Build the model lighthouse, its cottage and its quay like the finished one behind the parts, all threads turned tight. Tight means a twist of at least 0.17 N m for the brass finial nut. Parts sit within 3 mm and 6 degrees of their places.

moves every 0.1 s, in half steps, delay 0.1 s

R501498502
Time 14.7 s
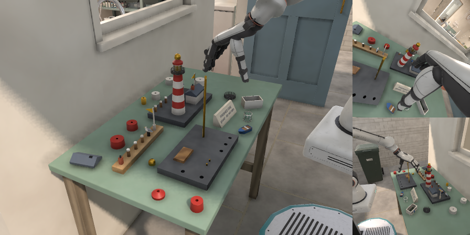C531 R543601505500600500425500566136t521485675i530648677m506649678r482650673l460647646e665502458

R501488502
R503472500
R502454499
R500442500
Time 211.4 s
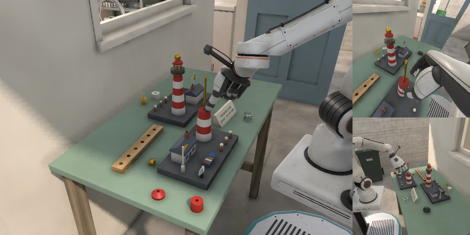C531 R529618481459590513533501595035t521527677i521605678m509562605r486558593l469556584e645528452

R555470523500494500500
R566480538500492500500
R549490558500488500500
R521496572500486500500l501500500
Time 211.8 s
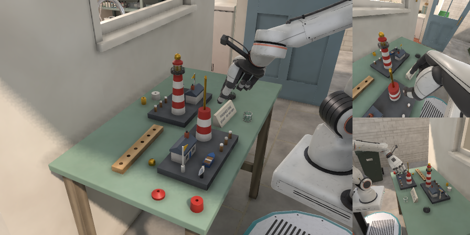C531 R541613486458590511527501596034t521528677i522605678m509562605r486557594l469556585e661532452

R496500581502486499500
R481500581502488499500
R468500584502486499500
R462500587501484502500
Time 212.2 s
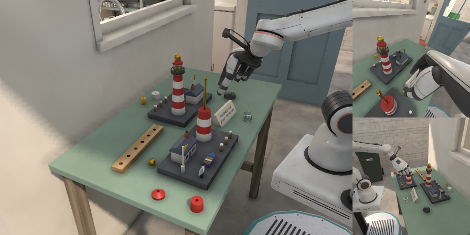C531 R539613503458590505516502599034t521528677i522605678m509562605r486557594l470556585e664534442

R456498592503482503500
R450498595503482503500
R446500599504482502500
R444502597504482502500
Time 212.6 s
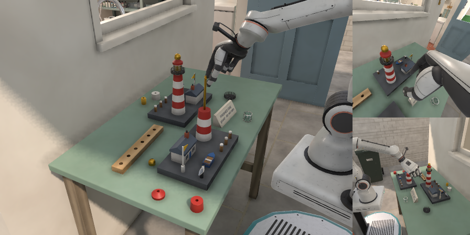C531 R529612522457590499501502600034t521528677i522605678m509562605r486557594l470556585e649529439

R443504593503482503500
R442508591503482503500
R443512587503482503500
R444514581503484503500
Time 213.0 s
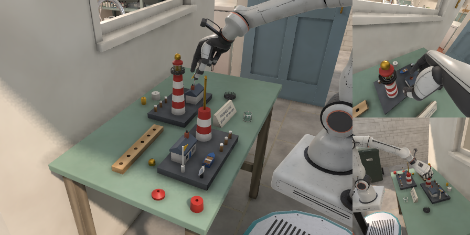C531 R517614542458590493486502599034t521528677i522605678m509562605r486557594l470556585e630526449

R441518576503484503500
R439524573501484502500
R435534571501484502500
R431540566503482503500
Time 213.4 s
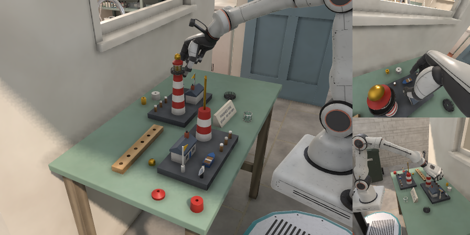C531 R504618558460591487473502596034t521528677i522605678m509562605r486557594l470556585e615529464

R425550558503482503500
R424558553501482504500
R425566545500484503500
R427568541501486504500
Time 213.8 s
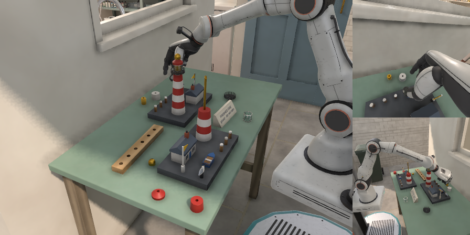C531 R488629570462591481459502591034t521528677i522605678m509562605r486557594l470556585e600537481

R434570534503490503500
R444570528503494503500
R464560516
R483548507
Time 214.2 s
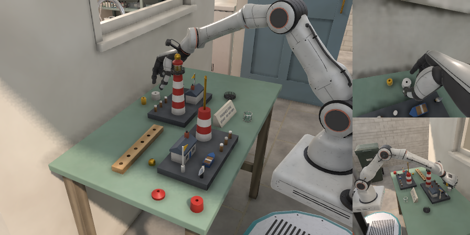C531 R475644577464591479452501588034t521528677i522605678m509562605r486557594l470556585e587550493

R493526501
hold
hold
hold
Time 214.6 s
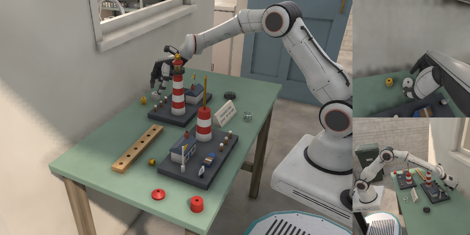C531 R474649578462590479452500588034t521528677i522605678m509562605r486557594l470556585e585553495

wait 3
R502498496
hold
R502498499
hold
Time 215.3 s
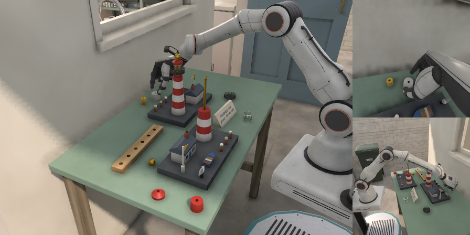C531 R474649577462590479453500588034t521528677i522605678m509562605r486557594l470556585e585553495

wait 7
R502508499
R500520500500498500500
R500530500
R502530499
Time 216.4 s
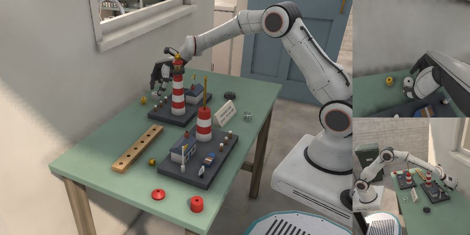C531 R474651577462590479452500588034t521528677i522605678m509562605r486557594l470556585e584554496

R503522497
R502510499
R503504500
hold
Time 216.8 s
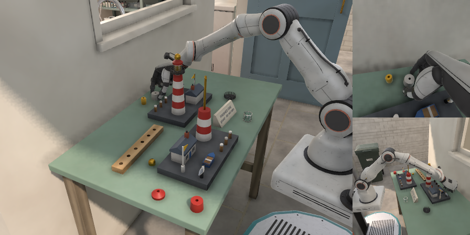C531 R473656577462590479452500588034t521528677i522605678m509562605r486557594l470556585e583556497

hold
hold
Rt500506500i500494500
Rt500511500i500489500
Rt500512500i500488500
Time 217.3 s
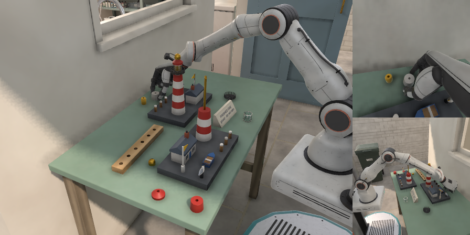C531 R474656577462590479452500588030t521531677i522602678m509562605r486557594l470556585e583556497

Rt500502499i500497499m500500499
Rt501506498i501493498m500500497r500500497l500500497
Rt501512497i501488497m500499495r500500496l501500496
Rt501514497i501487497m500500495r500500496
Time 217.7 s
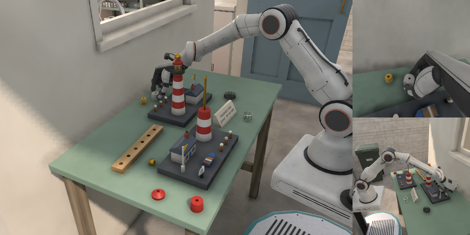C531 R474656577462590479452500588020t521537676i522595678m509562604r486557592l470556583e583556497

Rt501514497m500500495r500500496l501501496
Ri502487497m500500495r500500496
Rm500500496r500501496l501501497
Rm500500496r500501496l500501497
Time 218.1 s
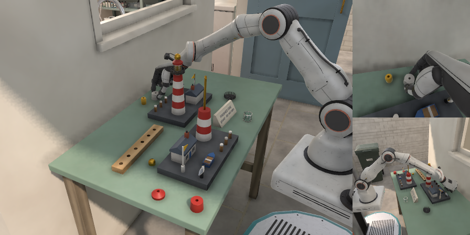C531 R474657577462590479452500588019t521538676i522595678m509562597r486557587l470557578e583556497

R502484499m500500496r500501496l500501497
R502462499m500500496r500501496l500501497
R510434494501502502500m500501496r500501497l500501497
R523414487500504503500
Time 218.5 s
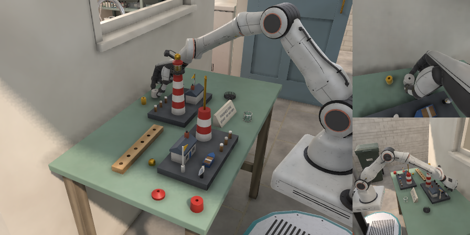C531 R474651577462590479452500588019t521538676i522595678m509562592r486558582l470558575e584555496

R534402481497506503500m500502498r499502498l500501498
R541400480493508501500
R545398476490512498500
R547400475489516496500r500502499
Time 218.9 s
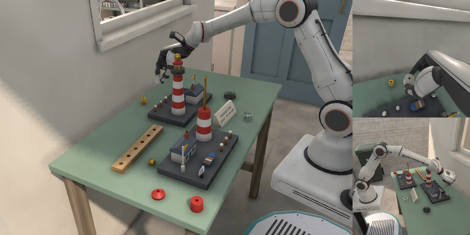C531 R481631573459589479458502591020t521538676i522595678m509564589r486560580l469559572e592544488

R547402472489518496500
R547402472490518495500
R550402469492520494500
R552404465495522494500
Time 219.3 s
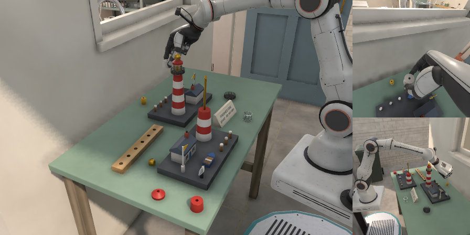C531 R491610567457588479471509595020t521538676i522595678m509564589r486561579l469559572e602536478

R554406458495524494500
R554410452496524495500
R555418444496524495500
R559426434496526495500
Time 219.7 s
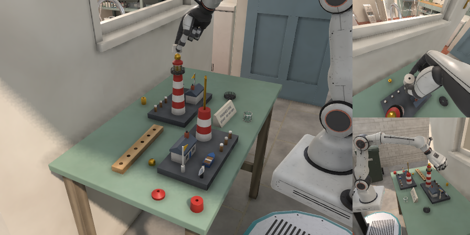C531 R503590558455588485490512599020t521538676i522595678m509564589r486561579l469559572e613529466

R560442423498526494500
R559458413499524493500
R554474404499522493500
R552490398499520493500
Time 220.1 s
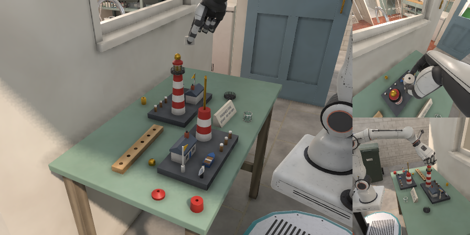C531 R515579542455589493510512599020t521538676i522595678m509564589r486561579l469559572e626526452

R545498394500516494500
R537500390503514495500
R525500390505510496500
R515500390506506498500t502514497
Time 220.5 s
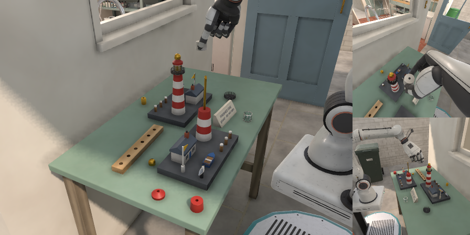C531 R524578519456590502523509597020t521538676i522595678m509564589r486561579l469559572e642527444

R508502394506502500500
R501504392507496502500
R497510394507490502500
R495518400503484500500
